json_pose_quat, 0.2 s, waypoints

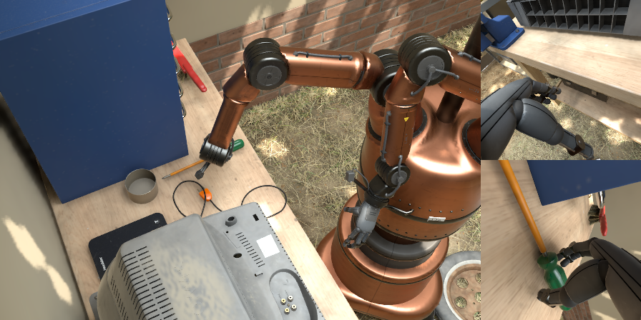R 145 -592 17, -31 27 -91, -67 -75 0, 48, tips 12 9 104, 20 70 106, 5 70 105, -8 34 55. L 289 -171 46, -7 -45 -89, -94 -27 21, 81, tips 13 10 103, 18 -89 104, 3 -89 105, -11 -90 102. Camera 1044 -200 1384, -53 -20 -82, -33 94 -1
{"right": {"position": [0.145, -0.592, 0.017], "rotation": [0.075, -0.914, 0.349, 0.196], "gripper": 0.048, "thumb": [0.012, 0.009, 0.104], "index": [0.020, 0.070, 0.106], "middle": [0.005, 0.070, 0.105], "ring": [-0.008, 0.034, 0.055]}, "left": {"position": [0.289, -0.171, 0.046], "rotation": [0.209, 0.789, -0.568, 0.107], "gripper": 0.081, "thumb": [0.013, 0.010, 0.103], "index": [0.018, -0.089, 0.104], "middle": [0.003, -0.089, 0.105], "ring": [-0.011, -0.090, 0.102]}}

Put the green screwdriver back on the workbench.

{"right": {"position": [0.143, -0.590, 0.014], "rotation": [0.074, -0.914, 0.349, 0.194], "thumb": [0.012, 0.010, 0.104]}}
